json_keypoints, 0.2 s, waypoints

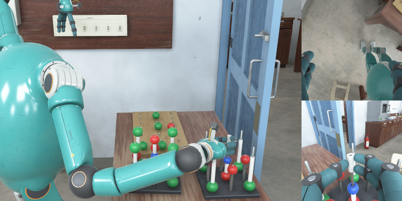R 382 -617 152, 96 24 -15, 24 -97 0, 7, tips 0 -14 146, 12 11 146, -12 10 147. L 294 326 389, 0 0 -100, 0 -100 0, 126, tips 0 75 145, 12 -74 147, -12 -74 147. Base. Camera -439 -1275 657, 58 74 -34, 79 -61 1
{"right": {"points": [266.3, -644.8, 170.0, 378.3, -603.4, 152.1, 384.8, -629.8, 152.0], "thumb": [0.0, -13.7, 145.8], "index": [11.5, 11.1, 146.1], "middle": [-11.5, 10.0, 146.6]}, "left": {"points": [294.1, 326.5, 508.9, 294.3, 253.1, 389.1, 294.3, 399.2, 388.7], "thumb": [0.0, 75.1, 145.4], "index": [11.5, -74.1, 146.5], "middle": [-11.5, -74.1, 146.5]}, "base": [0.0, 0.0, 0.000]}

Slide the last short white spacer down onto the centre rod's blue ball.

{"right": {"points": [266.4, -644.7, 159.3, 379.3, -606.8, 141.3, 384.1, -626.2, 141.3], "thumb": [0.0, -9.5, 144.1], "index": [11.5, 8.4, 145.3], "middle": [-11.5, 6.9, 145.9]}, "left": {"points": [294.5, 326.3, 508.9, 294.5, 253.1, 389.0, 294.5, 399.2, 388.8]}, "base": [-0.5, -0.4, 0.000]}
